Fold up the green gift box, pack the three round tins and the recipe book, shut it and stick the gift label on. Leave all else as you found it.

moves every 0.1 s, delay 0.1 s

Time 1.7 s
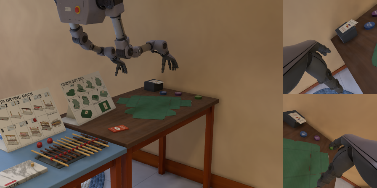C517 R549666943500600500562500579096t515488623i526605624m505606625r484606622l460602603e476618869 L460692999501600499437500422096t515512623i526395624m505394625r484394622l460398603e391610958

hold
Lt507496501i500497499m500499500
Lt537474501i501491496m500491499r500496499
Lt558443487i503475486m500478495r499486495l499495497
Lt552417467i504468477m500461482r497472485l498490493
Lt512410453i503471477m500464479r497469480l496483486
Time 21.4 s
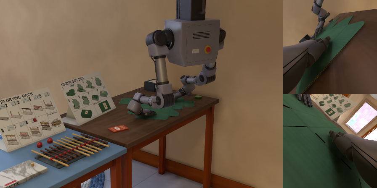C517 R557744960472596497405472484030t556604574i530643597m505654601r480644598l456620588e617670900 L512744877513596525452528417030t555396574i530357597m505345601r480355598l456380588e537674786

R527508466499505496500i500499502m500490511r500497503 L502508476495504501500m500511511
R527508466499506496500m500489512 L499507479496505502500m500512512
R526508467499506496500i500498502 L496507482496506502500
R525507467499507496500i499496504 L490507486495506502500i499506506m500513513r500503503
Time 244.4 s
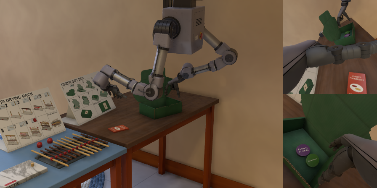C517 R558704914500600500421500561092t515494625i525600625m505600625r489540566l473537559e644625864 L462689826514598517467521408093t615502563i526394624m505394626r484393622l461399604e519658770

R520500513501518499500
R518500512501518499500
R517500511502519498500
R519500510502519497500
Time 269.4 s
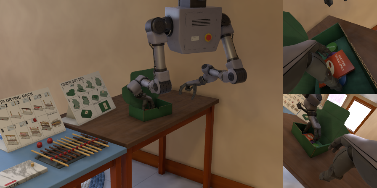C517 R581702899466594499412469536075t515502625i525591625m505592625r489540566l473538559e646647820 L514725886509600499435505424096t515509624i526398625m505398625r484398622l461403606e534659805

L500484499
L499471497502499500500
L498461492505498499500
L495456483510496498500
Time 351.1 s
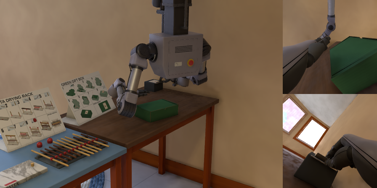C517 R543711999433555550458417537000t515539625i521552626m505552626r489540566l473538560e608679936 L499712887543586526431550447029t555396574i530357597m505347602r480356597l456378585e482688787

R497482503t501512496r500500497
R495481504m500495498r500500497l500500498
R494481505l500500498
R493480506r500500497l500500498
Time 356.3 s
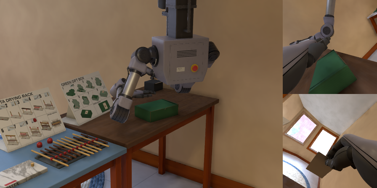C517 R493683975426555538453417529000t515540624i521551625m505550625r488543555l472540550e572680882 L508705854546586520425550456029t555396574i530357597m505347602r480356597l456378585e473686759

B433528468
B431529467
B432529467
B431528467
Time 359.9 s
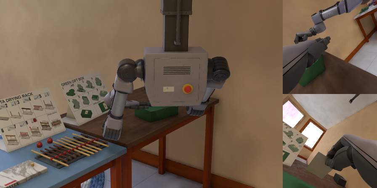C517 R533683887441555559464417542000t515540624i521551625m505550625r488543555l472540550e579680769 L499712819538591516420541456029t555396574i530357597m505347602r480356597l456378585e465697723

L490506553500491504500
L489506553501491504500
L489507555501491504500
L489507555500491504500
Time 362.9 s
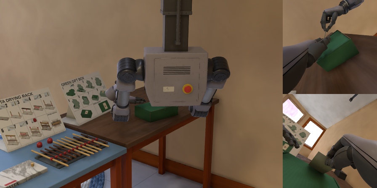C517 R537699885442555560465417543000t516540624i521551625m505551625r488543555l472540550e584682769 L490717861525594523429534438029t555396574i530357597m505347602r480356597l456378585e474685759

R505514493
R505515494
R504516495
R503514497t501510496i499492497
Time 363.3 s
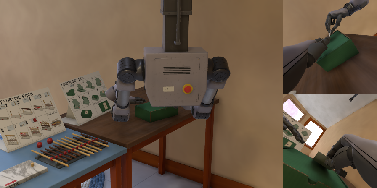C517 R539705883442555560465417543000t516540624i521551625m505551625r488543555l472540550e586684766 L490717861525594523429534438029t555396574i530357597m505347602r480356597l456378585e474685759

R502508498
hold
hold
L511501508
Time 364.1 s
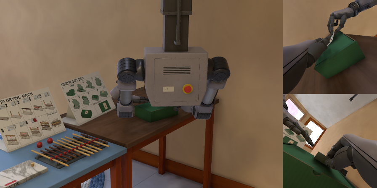C517 R539708882442555560465417543000t515540624i521551625m505550625r488543555l472540550e588685766 L499718869526594522429534438029t555396574i530357597m505347602r480356597l456378585e480682765

L530504525
L524505519
L514507512
L506512506
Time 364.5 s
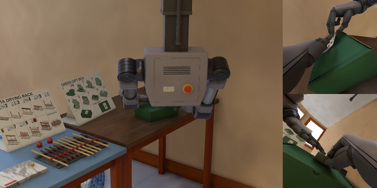C517 R540708882442555560465417543000t515540624i521551625m505550625r488543555l472540550e588684766 L510720878526594522429534438029t555396574i530357597m505347602r480356597l456378585e488673775

L502515502
L500518500
L500516500
L499513500
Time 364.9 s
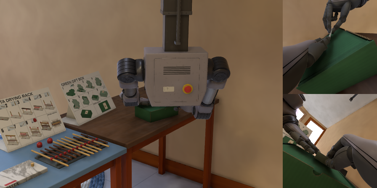C517 R540708882442555560465417543000t515539624i521551625m505550625r488543555l472540550e588684766 L511726879525594523429534438030t555396574i530357596m505347602r480355597l456378585e488669778

L500510499i500500501
L500508498i500501502
Lm500502503
Li500503504
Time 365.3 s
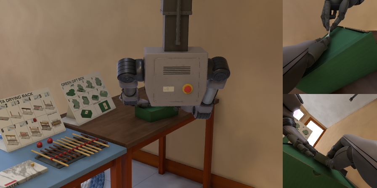C517 R539708882442555560465417543000t515539624i521550625m505550625r488543555l472540550e588684766 L511728880527593524429536439032t555396574i531354593m505344598r480353595l456378585e487668779

Li499505506m500503504
Lm500504505r500502503
Li499506507m500505506r500502504
Rt501508497i500495498m500497498 L500505498m500505506r500503504
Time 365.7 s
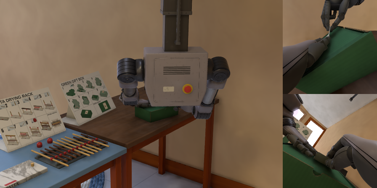C517 R539708882442555560465417543000t515539624i521550625m505550625r488543555l472540550e588684766 L511728880527593525430537439032t555396574i531354594m505344599r480353595l456378585e487668779

Rt500503499i500498499m500499499 Li499506507m500505506r501504505
Rt500499500i500501500m500501500 Li499506507m500505506r501506507
Li499506507m500505506r501507507
Rt500499500i500501500m500501500 Lr500502502
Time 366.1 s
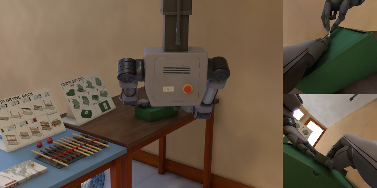C517 R539708882442555560465417543000t515538624i521551625m505551625r488543555l472540550e588684766 L512728880527593525430537440030t555396574i530356596m505346601r480356598l456378585e487668779

Rt500499500i500502500m500502500 Lm500504504
Rt500497500i500503500m500504500 Li499505505m500504504r500501500
Rt500493499i501509500m500509500r500499503l500499503 Lr500501500
Rt500489499i501512500m500511500r500499505l500499504 Lm500504504r500501499
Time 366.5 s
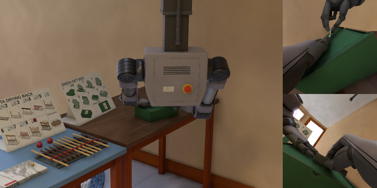C517 R539708882442555560465417543004t515535625i521553625m505554625r488543555l472540550e588684766 L512728880528593526430538440029t555396574i530357597m505347602r480356599l456378585e487668779

Rt500486499i501513500m500512500r500499505l500499504
Rt500486499i501510500m500510500r500499506l500499505
Rt500489499r500499505l500499504 Lr500503501
Ri500503500r500499505l500499504 Lr500499499
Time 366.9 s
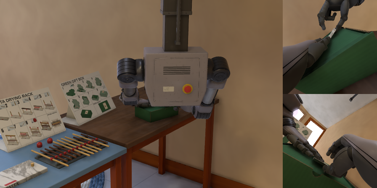C517 R539708883442555560465416542032t515521623i522567625m505567625r489541562l473538556e588684767 L512728880527593525430537440030t555396574i530357596m505346601r480356596l456378585e487668779

Lr500498498
Rt499496500 Lm500505506r500498498
Rt499496501 L499506497497499502500r500501503
Rt499497501 Lr500501503
Lm500506507
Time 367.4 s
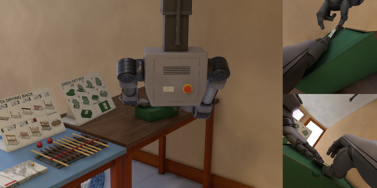C517 R539708883442555560465416542035t515519623i522569625m505569625r489540566l473538559e588684767 L512728880528593525430537439030t555396574i530356596m505345601r480354595l456378585e487668779

Rt499498501 L499506497
Li499506507r500501500
Rt499497501 Lm500506506
Rt499497501 Lm500507507r500501501
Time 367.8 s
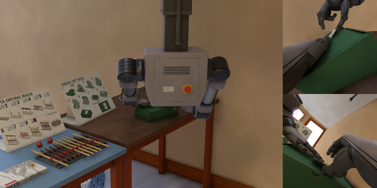C517 R539708882442555560465417543033t515521624i522569625m505569625r489540566l473538559e588684766 L512728880528593525430537439030t555396574i530357596m505346601r480354597l456378585e487668779

Lm500506506r500502502
Rt499497501 Lm500507507r500501501
Lr500502502
Li499505505r500502503
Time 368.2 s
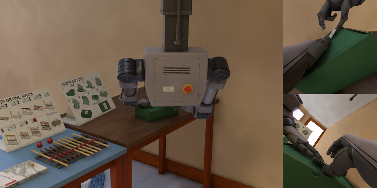C517 R540708882442555560465417543033t515522624i522569625m505569625r489540566l473538559e588684766 L512728880528593525430537439030t555396574i530357597m505346601r480355597l456378585e487668779

Rt498496501
Lm500507507
Li499505505
R501502497 Lm500507508
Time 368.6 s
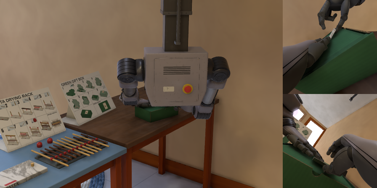C517 R540708882442555560465417543032t515522625i522569625m505569625r489540566l473538559e588684766 L512728880528593525430537439029t555396574i530357597m505347601r480355597l456378585e487668779

R503503494
R507504489
R511504485t499495500
R514501481
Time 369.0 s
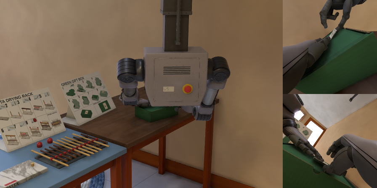C517 R541708880442555560465417543031t514524625i522569625m505569625r489540566l473538559e588686764 L512728880528593525430538439029t555396574i530357597m505347602r480355598l456378585e487668779

R516498479t500493500
R517494481 Lm500507507r500501501
R520490488t500492500
R527485503t500497500
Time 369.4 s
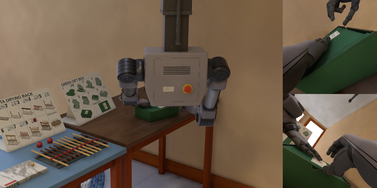C517 R548707873442555560465417543036t514519625i522569625m505569625r489540566l473538559e591691756 L512728880528593525430538440029t555396574i530358597m505346602r480355597l456378585e487668779

R533481518t501504500
R539478529t501507500
R539480532
R536483530 Lr500502502
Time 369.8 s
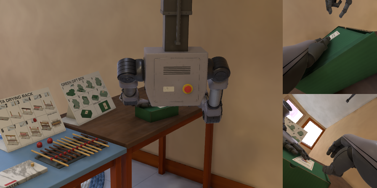C517 R562699881442555560465417543033t515522625i522569625m505569625r489540566l473538559e600689761 L512728880528593525430537439029t555396574i530357597m505346602r480355597l456378585e487668779

R529486525
R516493513t500501500
R506497505 Li499504505
R500501499
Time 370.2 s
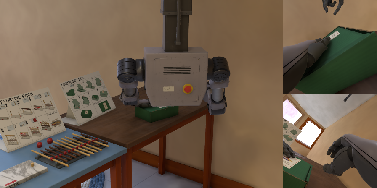C517 R572694890442555560465417543031t515524625i522569625m505569625r489540566l473538559e608680772 L512728880528593525430538439029t555396574i530358598m505347602r480356598l456378585e487668779

Li499503504
R500501499 L499505497m500507508
L499498497
L500489496i499503503
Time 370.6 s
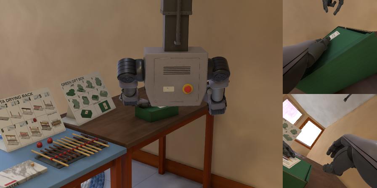C517 R572694890442555560465417543031t515524625i522569625m505569625r489540566l473538559e609680772 L512728880527593525430537439029t555396574i530357598m505347602r480356598l456378585e487668779

L504484492i499503503r500500501
L510483487i500499498m500506506r500499499
L516488481i500497496m500497496
L519495477i500496496m500495494
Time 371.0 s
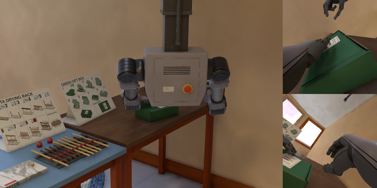C517 R572694890442555560465417543031t515524625i522569625m505569625r489540566l473538559e608680772 L514721876526594523429535438024t555396574i530360600m505354611r480356599l456378585e490674774

L519502477m500494493r500499499
L516507480m500495495
L510512488
L504516495
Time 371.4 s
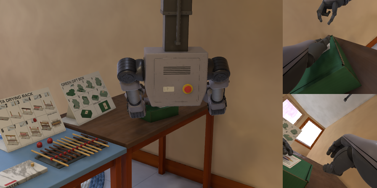C517 R572694889442555560465417543031t515524625i522569625m505569625r489540566l473538559e608680772 L521723867526594523429534438029t555396574i530357597m505347602r480355597l456378585e497682764

L501516499
L500515500
L500510500
L499507499m500502502r500501500
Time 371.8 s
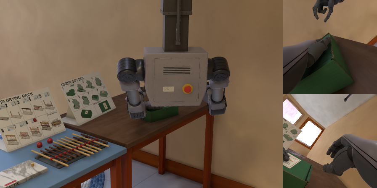C517 R572694889442555560465417543031t515524625i522569625m505569625r489540566l473538559e608680772 L522728867526594523430535438031t555396574i530356596m505345600r480354596l456378585e497682763

Lr500501501
L500503499r500502503l500499500
L500493499m500504504r500502502
L499482499i500502502m500504505r500503504l500500501
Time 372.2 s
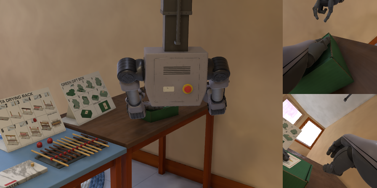C517 R572694890442555560465417543031t515524625i522569625m505569625r489540566l473538559e608680772 L522728867527593524430536439031t555396574i530355596m505345599r480353595l456377584e496683763

L496474497r500502502l500501500
L491471494m500499500r500501500l500501501
L479472486m500499499r500500499
L467473479r500499499l500501500
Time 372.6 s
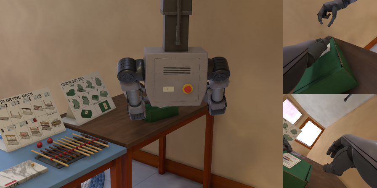C517 R572694890442555560465417543031t515524625i522569625m505569625r489540566l473538559e608680772 L519718865526594523429535438029t555396574i530357597m505347603r480357599l456379587e497684762

L459475474m500499499l500501500
L457477473m500500499l500501500
L461480475l499497496
L469485480
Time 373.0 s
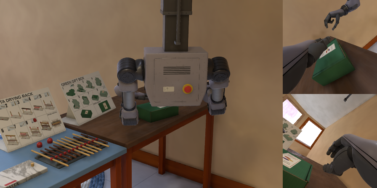C517 R572694889442555560465417543031t515524625i522569625m505569625r489540566l473538559e608680772 L503708854525594523430534438029t555396574i530357597m505347602r480355598l457383591e487689754

L482491489
L493496496
hold
hold
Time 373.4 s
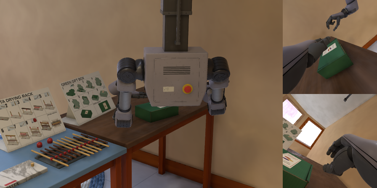C517 R572694889442555560465417543031t515524625i522569625m505569625r489540566l473538559e608680772 L496704850526594523429534438029t555396574i530357597m505347602r480355598l456381589e478691750

hold
hold
hold
hold
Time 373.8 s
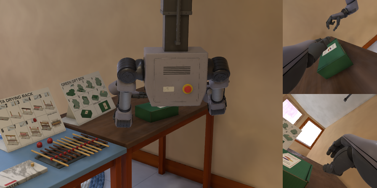C517 R572694889442555560465417543031t515524625i522569625m505569625r489540566l473538559e608680772 L496704850526594523429534438029t555396574i530357597m505347602r480355598l456381589e478691751

hold
hold
hold
hold
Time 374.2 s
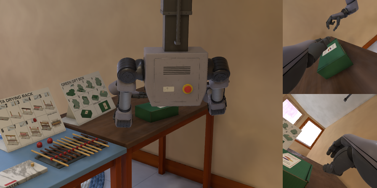C517 R572694889442555560465417543031t515524625i522569625m505569625r489540566l473538559e608680772 L496704850526594523429534438029t555396574i530357597m505347602r480355598l456380589e478691751

hold
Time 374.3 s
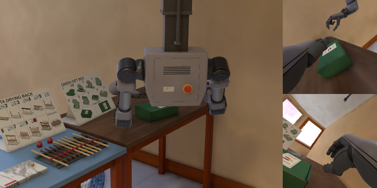C517 R572694889442555560465417543031t515524625i522569625m505569625r489540566l473538559e608680772 L496704850526594523429534438029t555396574i530357597m505347602r480355598l456380589e478691751

hold
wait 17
Ll500501500
hold
Ll499498497
done
